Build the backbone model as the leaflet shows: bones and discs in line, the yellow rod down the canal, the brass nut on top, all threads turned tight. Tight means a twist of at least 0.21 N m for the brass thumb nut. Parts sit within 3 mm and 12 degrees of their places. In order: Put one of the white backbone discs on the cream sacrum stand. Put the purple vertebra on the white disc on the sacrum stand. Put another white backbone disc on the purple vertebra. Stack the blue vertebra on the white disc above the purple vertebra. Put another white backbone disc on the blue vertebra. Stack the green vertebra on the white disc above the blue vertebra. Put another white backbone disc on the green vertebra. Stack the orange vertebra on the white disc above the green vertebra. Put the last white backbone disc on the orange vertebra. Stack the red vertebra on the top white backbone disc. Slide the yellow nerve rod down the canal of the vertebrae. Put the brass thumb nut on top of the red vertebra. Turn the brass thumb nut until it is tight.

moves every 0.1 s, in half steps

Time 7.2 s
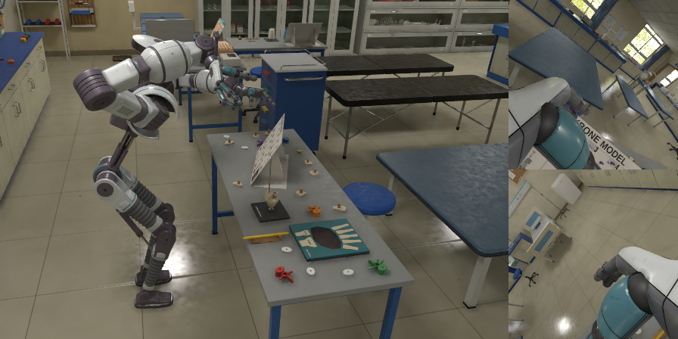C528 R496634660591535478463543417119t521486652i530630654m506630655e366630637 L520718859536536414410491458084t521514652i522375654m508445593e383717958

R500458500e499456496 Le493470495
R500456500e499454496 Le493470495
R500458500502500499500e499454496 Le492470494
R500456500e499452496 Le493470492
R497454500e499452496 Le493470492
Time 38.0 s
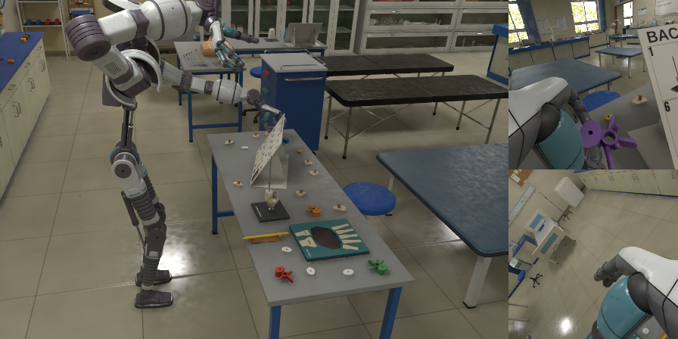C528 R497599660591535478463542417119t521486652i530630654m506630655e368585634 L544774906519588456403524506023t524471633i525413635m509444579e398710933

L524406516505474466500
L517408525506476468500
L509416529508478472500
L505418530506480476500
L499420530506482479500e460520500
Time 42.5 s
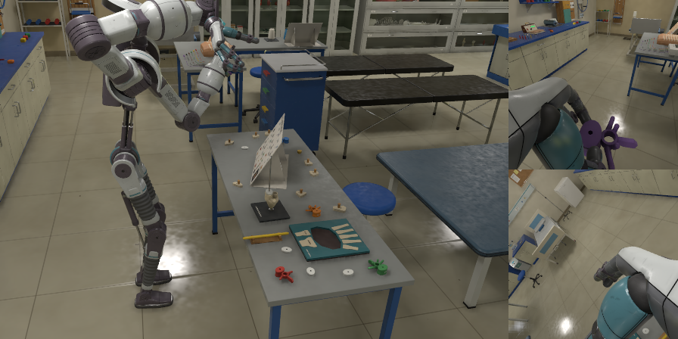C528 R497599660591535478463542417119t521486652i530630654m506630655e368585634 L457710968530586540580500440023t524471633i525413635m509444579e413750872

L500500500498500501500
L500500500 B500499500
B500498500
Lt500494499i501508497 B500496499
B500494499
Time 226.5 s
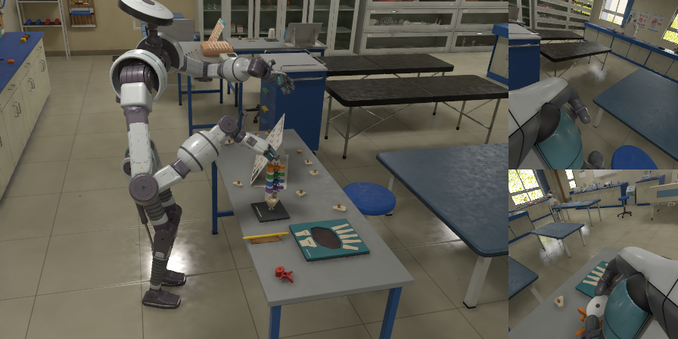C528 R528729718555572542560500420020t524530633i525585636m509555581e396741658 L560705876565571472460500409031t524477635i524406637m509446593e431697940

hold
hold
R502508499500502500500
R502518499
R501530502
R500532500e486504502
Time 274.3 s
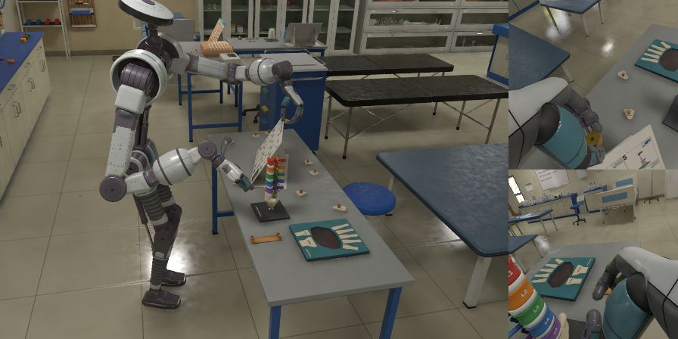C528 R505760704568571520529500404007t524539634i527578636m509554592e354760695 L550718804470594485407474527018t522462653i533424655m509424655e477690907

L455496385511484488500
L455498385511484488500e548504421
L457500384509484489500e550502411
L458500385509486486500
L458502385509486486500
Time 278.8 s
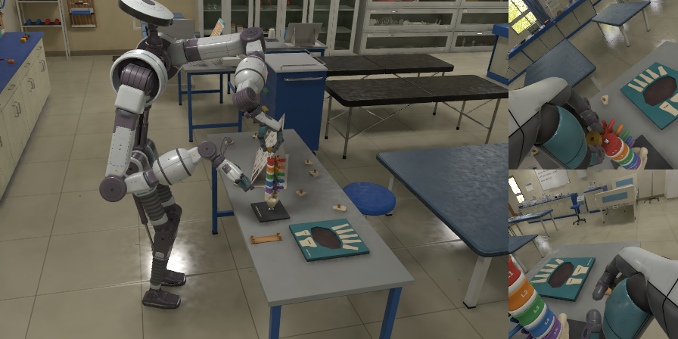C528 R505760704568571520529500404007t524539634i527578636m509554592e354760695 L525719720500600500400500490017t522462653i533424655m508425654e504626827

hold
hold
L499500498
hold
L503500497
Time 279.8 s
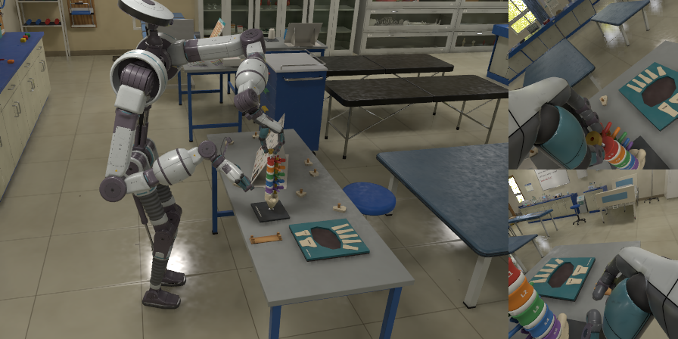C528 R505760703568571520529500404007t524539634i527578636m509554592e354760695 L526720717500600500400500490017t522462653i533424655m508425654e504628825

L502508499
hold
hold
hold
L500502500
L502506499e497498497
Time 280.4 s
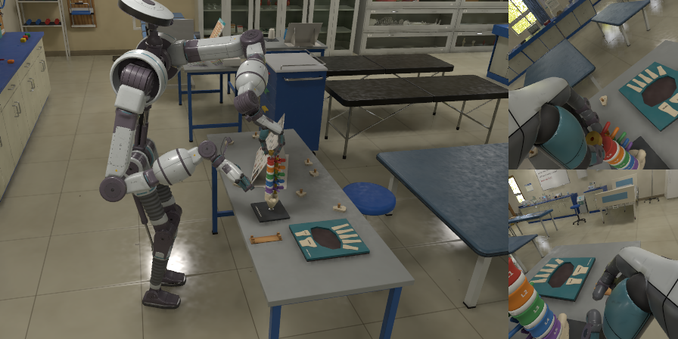C528 R505760703568571520529500404007t524539634i527578636m509554592e354760695 L527722717500600500400500490017t522462653i533424655m508425654e504628824

L500510497498500501500e499502496
L499512498
L498516501
L500498500
hold
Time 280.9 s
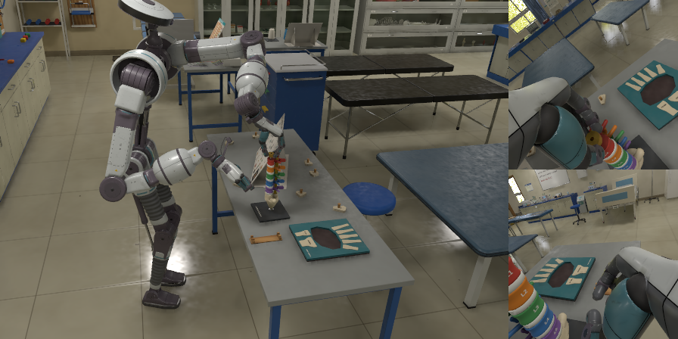C528 R505760704568571520529500404007t524539634i527578636m509554592e354760695 L527723717500600500400500490017t522462653i533424654m508425654e504629823

hold
hold
L500502500
hold
hold
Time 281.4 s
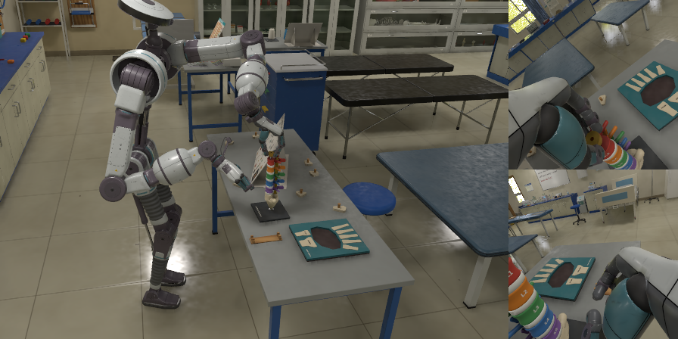C528 R505760704568571520529500404007t524539634i527578636m509554592e354760695 L527723717500600500400500490017t522462653i533424654m508425654e504629823

L500498500
L500496500i499506498m500505499
L500496503
L501496504
hold
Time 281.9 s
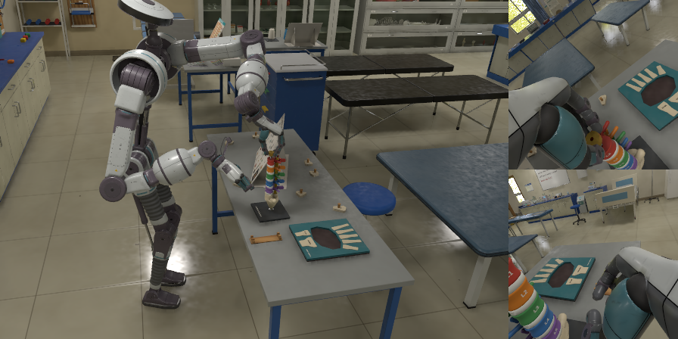C528 R505760703568571520529500404007t524539634i527578636m509554592e354760695 L527722717500600500400500490017t521462653i533424654m508424655e504629824

hold
hold
L500502500
L499504498503500500500
L499508498
L500508497
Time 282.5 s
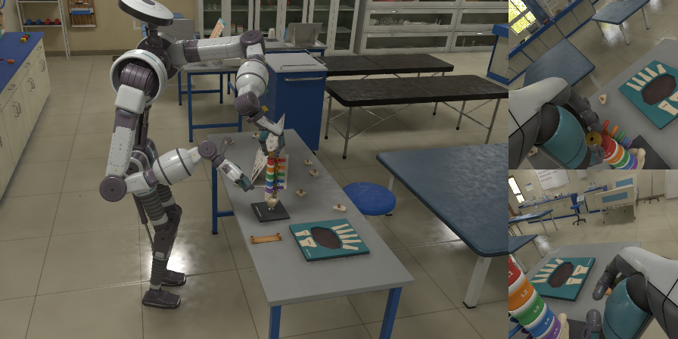C528 R505760704568571520529500404007t524539634i527578636m509554592e354760695 L527723717500600501400500490017t521462653i533424654m508424655e504629823

L500510500
L500508500
L498510501
L500508500
L500508500
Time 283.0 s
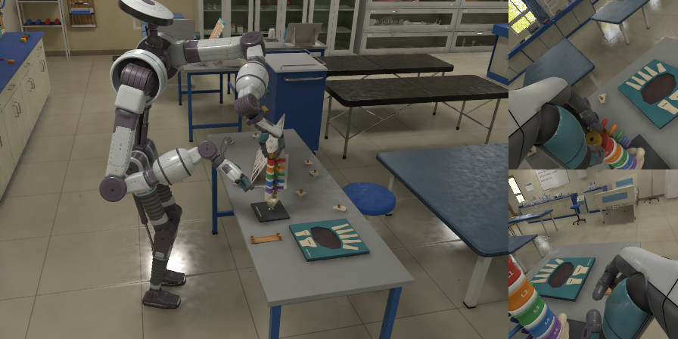C528 R505759704568571520529500404007t524539634i527578636m509554592e354760695 L527725717500600501400500490017t521462653i533425654m508425655e504631823

L500498500
hold
hold
hold
hold
hold
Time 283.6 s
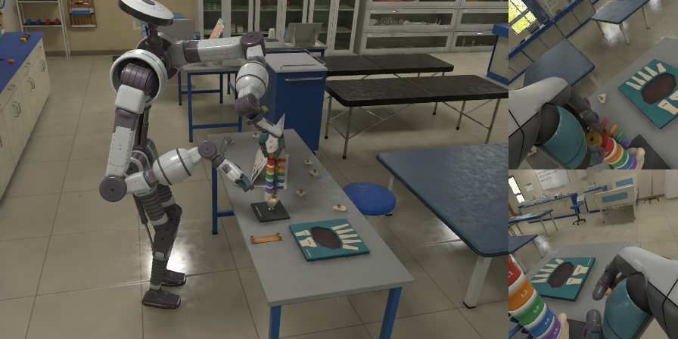C528 R505760704568571520529500404007t524539634i527578636m509554592e354760695 L527725717500600501400500490017t521462653i533424654m508425655e504631823

L500500500497514500500
L501500502497530500500
L500498503497554500500e505492557
L501498502498570501500
L501498502497582500500e503492577
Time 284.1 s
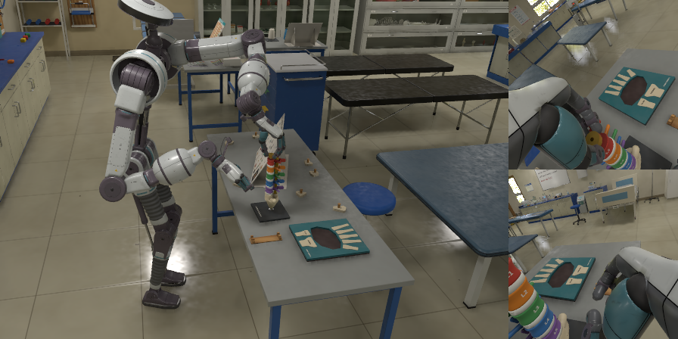C528 R505760703568571520529500404007t524539634i527578636m509554592e354760695 L527725717500600501404500529017t522462653i533425654m508425655e505630832

L501498502497582500500
L501498502497572500500
L501498502498556501500t499490498e497498542
L500498500497532503500
hold
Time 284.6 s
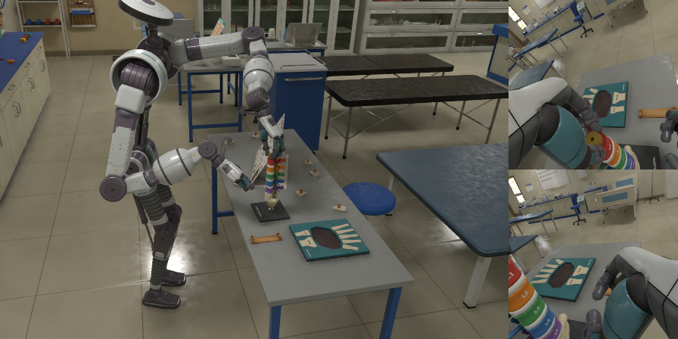C528 R506759703568571520529500404007t524539634i527578636m509554592e354760695 L527725717500600500429500570017t521462653i533425654m508425655e505628844

L500500500498502501500
L501498502
hold
hold
L500498500499514498500
L501498502499528498500
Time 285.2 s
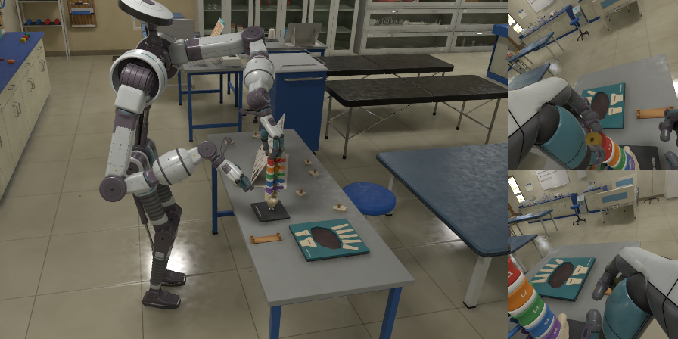C528 R505760703568571520529500404007t524539634i527578636m509554592e354760695 L527725717500600500431500572017t521462654i533425654m508425655e505629845

L500498503498542501500e495474510
L500498503498550501500e493464501
L500498500500554500500
L500498500500554500500
L500496500498552501500e510552523
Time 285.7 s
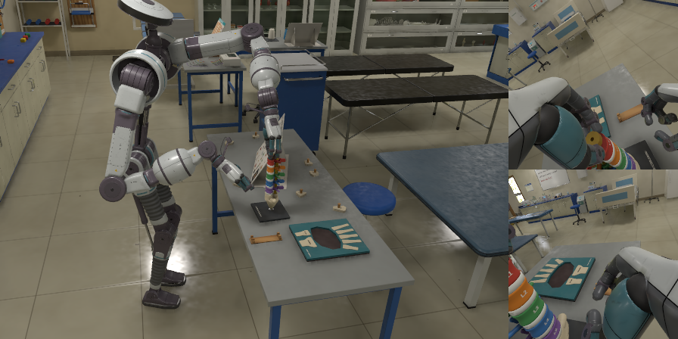C528 R505760703568571520529500404007t524539634i527578636m509554592e354760695 L527725718500600500466500594017t522462654i533424654m508425655e504625847

L501496502497550500500e513598534
L501498502498550501500e512616529
L501496502498552501500
L500498500498542501500
hold
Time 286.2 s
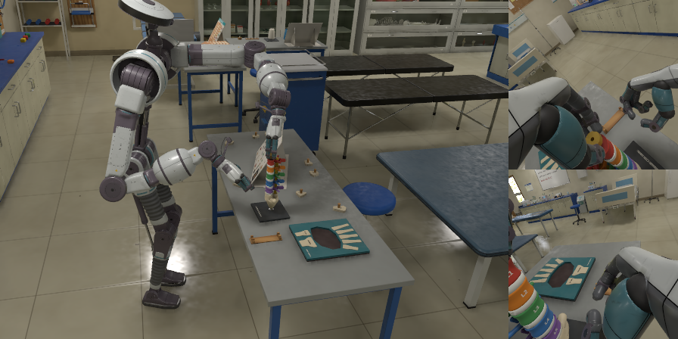C528 R506760703568571520529500404007t524539634i527578636m509554592e354760695 L527725718500600499509501600017t522462654i533424654m508425655e506648852

L500496500500506500500
hold
hold
L500496500502512499500
L501496502503528500500
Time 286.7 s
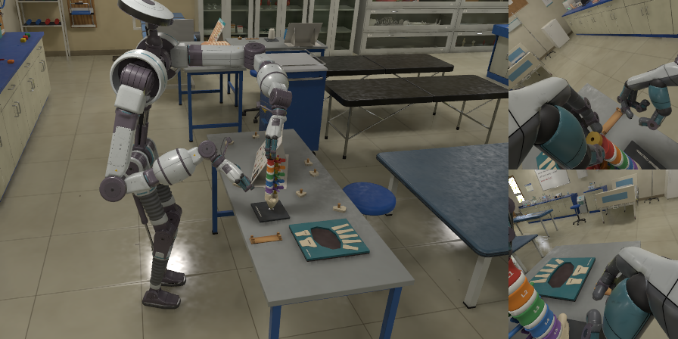C528 R505759703568571520529500404007t524539634i527578636m509554592e354760695 L527725718500600499512501599017t522462654i533424654m508424655e506649851

L501498502503554500500t499490497m500506497e501544467
L501498502500572500500
L500498500500584500500e501544428
L500498500500584500500
L500496500500574500500
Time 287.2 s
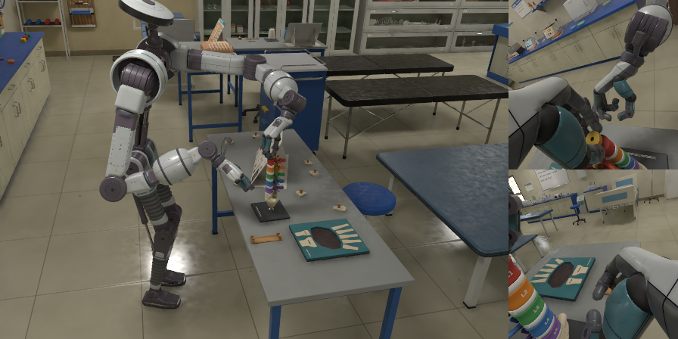C528 R505760703568571520529500404007t524539634i527578636m509554592e354760695 L527725718500600499570501571017t521461653i534424654m508424655e506660838

L500496500503558500500e496504429
L500496500503534500500
hold
hold
hold
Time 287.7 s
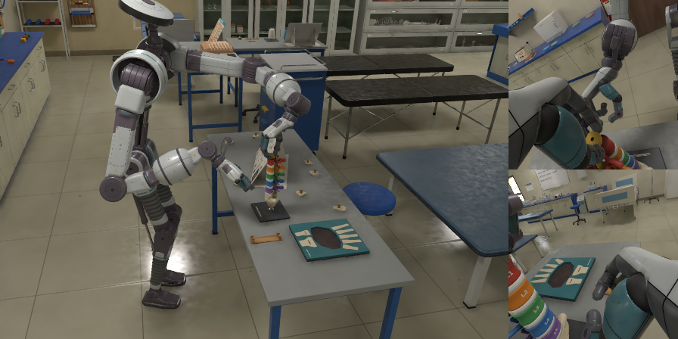C528 R505760704568571520529500404007t524539634i527578636m509554592e354760695 L527725718500600500583500556017t521462653i533424654m508424655e506662829

L498494501502500499500t500495499i500503499m500503499
L498492501t501500500i500501500m500501500
L498488501502494499500t500501500i500499500m500499500
L500488503500480500500
L500494503500448500500t500501500i500499500m500499500e503486561
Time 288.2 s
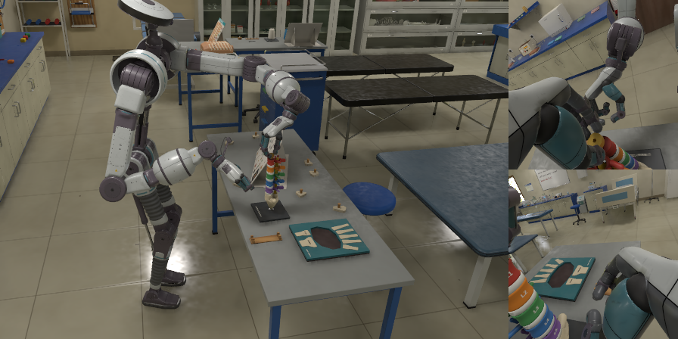C528 R505760703568571520529500404007t524539634i527578636m509554592e354760695 L527723718500600501578499563020t521463653i534423655m508422655e506660831

L498500504500416500500i500499500m500499500
L498500504500406500500t500505500i500495500m500495500e502460597
L497500503497412500500t500504500i499494500m500494499
L497500500497420500500t500502500i500496500m501495499
L499500498496430498500i500499500m501498499e496424538
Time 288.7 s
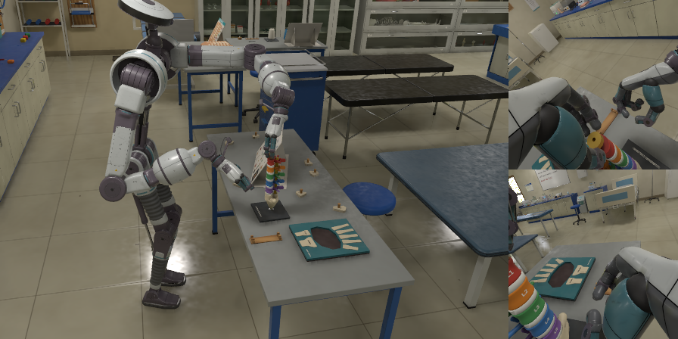C528 R505760704568571520529500404007t524539634i527578636m509554592e354760695 L527723718500600502515498599031t521467654i534417655m509416655e506650849

L499500498497438500500m501500500
L497500500499444498500m500501500
L497502500499444498500m500501500e493428495
L497502500499444498500e496464498
L497502500500442500500e502514506
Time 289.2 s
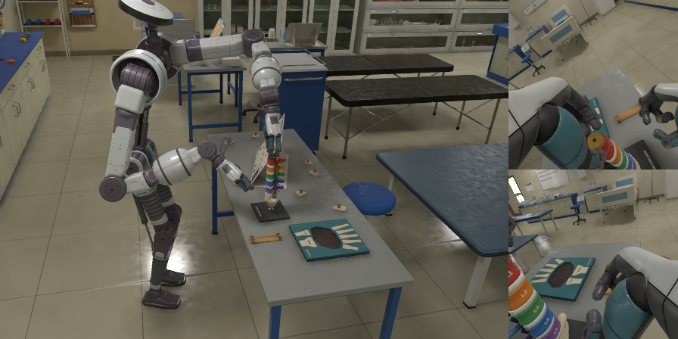C528 R505760703568571520529500404007t524539634i527578636m509554592e354760695 L527723718500600501466499594030t521467654i534417655m509417654e505633850

L497504500500440500500e505554509
L500502500500440497500e507576505
L502500499500430497500e506580489
L502502499502414499500
L499502496502398499500
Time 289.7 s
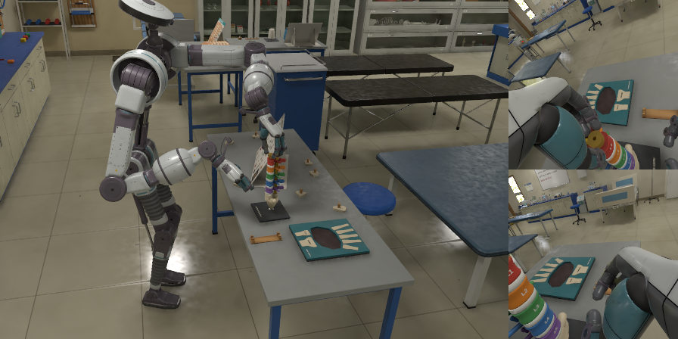C528 R505760704568571520529500404007t524539634i527578636m509554592e354760695 L527724718499600500417499556030t521467654i534417655m509417654e507648849

L499498496503390497500
L499502496503384497500e498514385
L500506497506382498500e493502373
L500500497506382498500e486504369
L500500497506384498500
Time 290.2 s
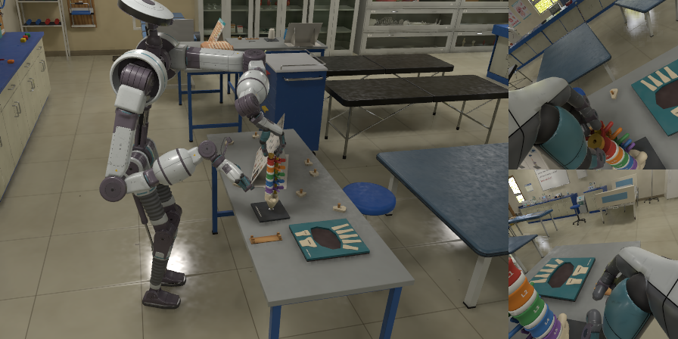C528 R505760703568571520529500404007t524539634i527578636m509554592e354760695 L527723717500600499408499461030t521467654i534417655m509417654e506651824

L497502497504384499500e477542385
L499504498506382500500e474508388
L499500498506392500500e473462399
L499498498504414499500e477448422
L499498498503442500500e482464449
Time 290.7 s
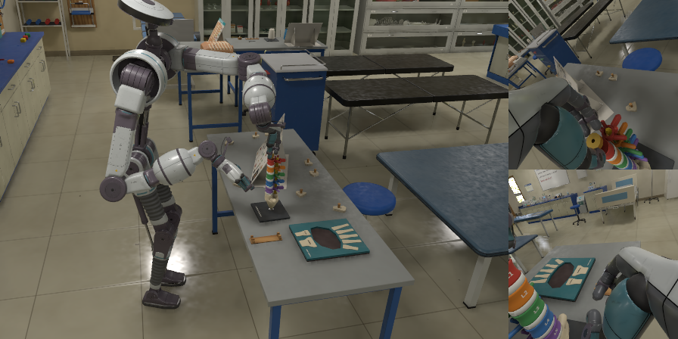C528 R506759703568571520529500404007t524539634i527578636m509554592e354760695 L527723717501600500466500406030t521467654i534417655m509417654e500650801

L498500501501470502500
hold
L498500501501500502500
hold
L499502498t500498500i500502500m500501500
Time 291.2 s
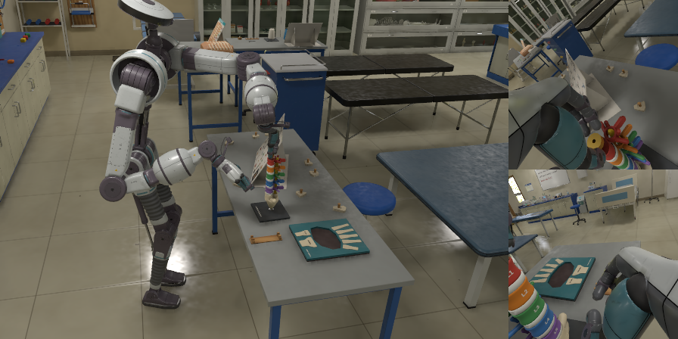C528 R505760704568571520529500404007t524539634i527578636m509554592e354760695 L527723717501600501479501402030t521467654i534417655m509417654e499649798

L499506498t500494500i500505500m500505500
L497512500500502503500i500505500
L498510501t500494500i500505500m500505500
L500506500t500500499m500505500
Li500500499m500505500
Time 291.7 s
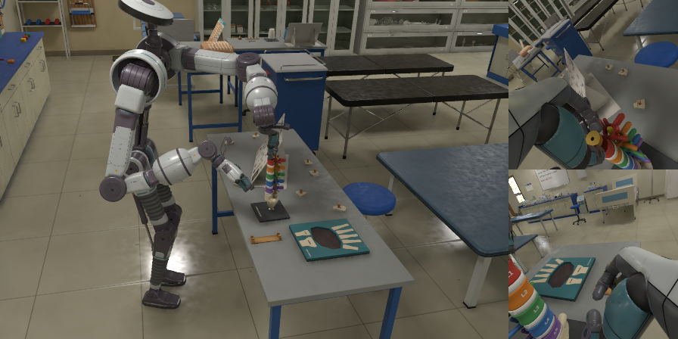C528 R505760704568571520529500404007t524539634i527578636m509554592e354760695 L527725717499600501478500403020t521463654i534422655m509423655e499650798

Lt500494498i500502499m500501499
L500500500500510500500t501489498i499504499m500502498
L500500500500526500500t501489498i499505499e506500516
L500500500499558498500m500503499e514502541
L501502502499590498500e522508568
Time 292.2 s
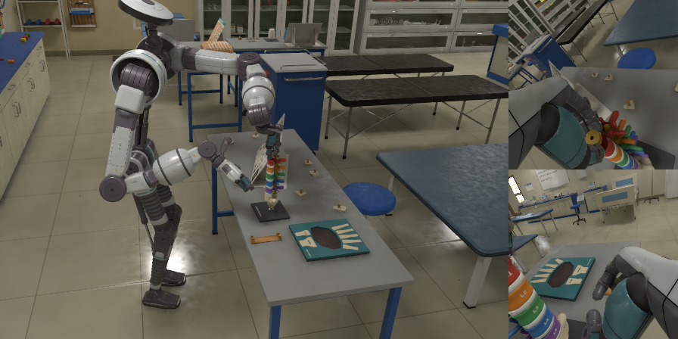C528 R505760703568571520529500404007t524539634i527578636m509554592e354760695 L527725717499600501460501408018t521460653i534422655m509422654e500650801

L501500502497610500500t501491498i499506498m499505498e526516591
L501500502498616501500t501490498e525522605
L501500502497616500500t501488497i499507498m500506498
L501500502497616500500m500505498e519498619
L501500502497616500500t502488497i499506499
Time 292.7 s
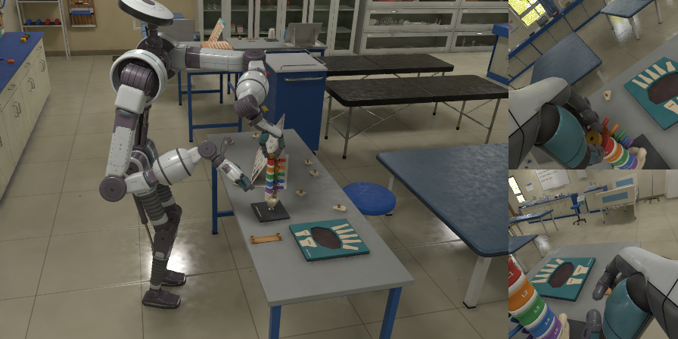C528 R505759704568571520529500404007t524539634i527578636m509554592e354760695 L526725717500600502400500492017t521461653i534424654m509423654e506651825

L501500502496616501500i499505499e507494621
L501498502496612501500
L501498502494608502500e498492598
L500498500494596502500
L500498500495584504500
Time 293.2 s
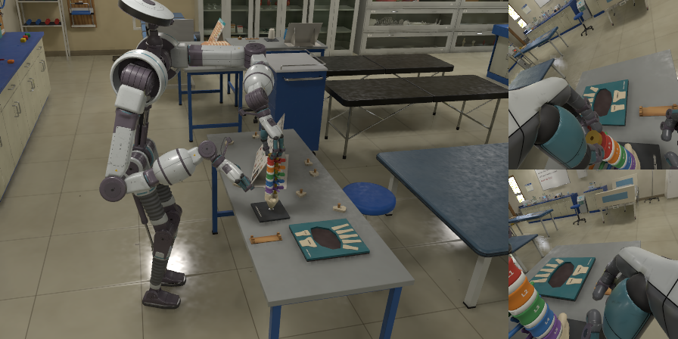C528 R505760704568571520529500404007t524539634i527578636m509554592e354760695 L526725718501600502433499574017t521460653i534423655m509423654e507649849

L500498500497574503500e495494534
L502498499497570503500
L502498499497566503500
L500498497497564503500
L499498498497564503500
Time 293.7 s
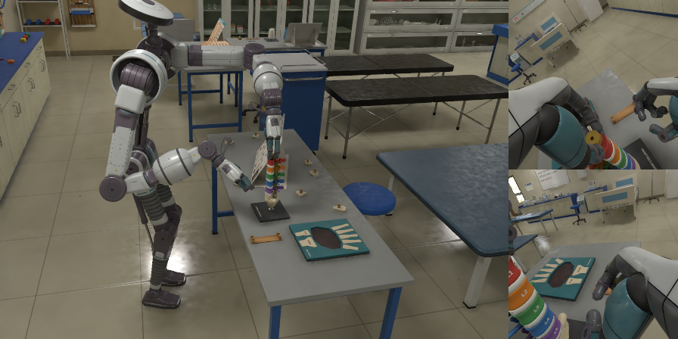C528 R505760704568571520529500404007t524539634i527578636m509554592e354760695 L527726718500600501485499599017t521461653i534423655m508423654e506651854

L499496498498568501500e498578486
L499498498498572501500e495610470
L499498498498576501500e492610451
L499498498500582500500
L500498497503590500500
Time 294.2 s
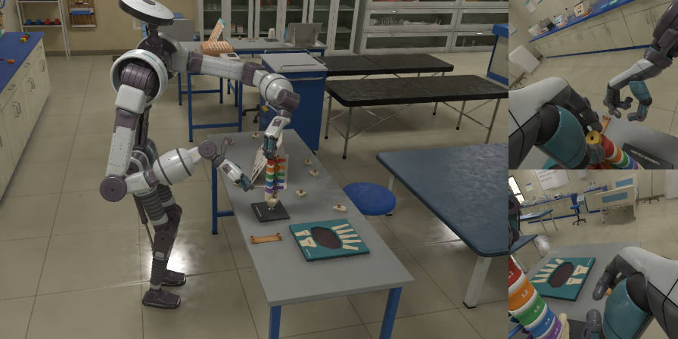C528 R506759704568571520529500404007t524539634i527578636m509554592e354760695 L527726718500600499548500588017t521461653i534423655m508423654e505672846

L500498497503588500500
L499498498501576502500
L497498500501556502500
L497498500503530500500
hold
